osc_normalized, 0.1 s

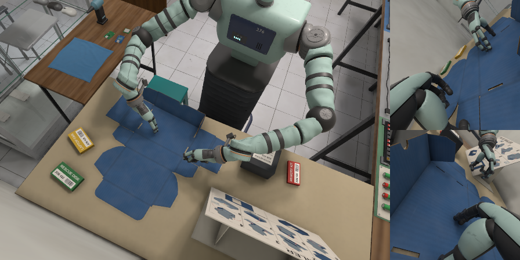R 546 -208 14, -3 3 -100, 37 93 1, 75, tips 12 -3 105, 18 84 106, 4 85 104. L 614 37 48, 15 -26 -95, -47 83 -30, 31, tips 13 -9 91, 13 -69 92, 5 -36 62. Base. Camera 929 128 905, -45 -15 -88, -47 88 9

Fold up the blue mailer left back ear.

[0.000, 0.000, 0.000, 0.000, 0.000, 0.000, -0.94, 0.000, 0.000, 0.000, 0.000, 0.000, 0.000, 0.000, 0.000, 0.000, 0.067, 0.013, -0.071, 0.000, 0.000, 0.000, 0.22, 0.000, 0.000, 0.000, 0.000, 0.000, 0.000, 0.000, 0.000, 0.000, 0.000, 0.000, 0.000]
